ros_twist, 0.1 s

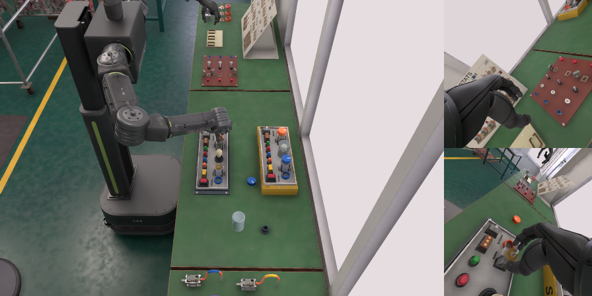R 442 -289 64, -1 -1 -100, 17 99 -2, 31, tips 13 18 105, 20 61 105, 5 61 105, -8 34 55, -18 33 50. L 393 358 191, 0 0 -100, -97 26 0, 36, tips 13 -15 105, 20 -64 106, 6 -64 105, -9 -34 55, -18 -33 50. Base. Camera 448 -1297 1090, 0 68 -74, 100 0 1

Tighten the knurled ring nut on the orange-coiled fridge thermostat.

right_twist: {linear: {x: -0.001, y: -0.010, z: -0.017}, angular: {x: 0.03, y: 0.00, z: 1.82}}
right_gripper: {position: 0.031}
right_thumb: {thumb_x: 0.000, thumb_y: 0.000, thumb_z: 0.000}
right_index: {index_x: 0.000, index_y: 0.000, index_z: 0.000}
right_middle: {middle_x: 0.000, middle_y: 0.000, middle_z: 0.000}
right_ring: {ring_x: 0.000, ring_y: 0.000, ring_z: 0.000}
right_little: {little_x: 0.000, little_y: 0.000, little_z: 0.000}
left_twist: {linear: {x: 0.000, y: 0.000, z: 0.000}, angular: {x: 0.00, y: 0.00, z: 0.00}}
left_gripper: {position: 0.037}
left_thumb: {thumb_x: 0.000, thumb_y: 0.000, thumb_z: 0.000}
left_index: {index_x: 0.000, index_y: 0.000, index_z: 0.000}
left_middle: {middle_x: 0.000, middle_y: 0.000, middle_z: 0.000}
left_ring: {ring_x: 0.000, ring_y: 0.000, ring_z: 0.000}
left_little: {little_x: 0.000, little_y: 0.000, little_z: 0.000}
cmd_vel: {linear: {x: 0.000, y: 0.000}, angular: {z: 0.00}}
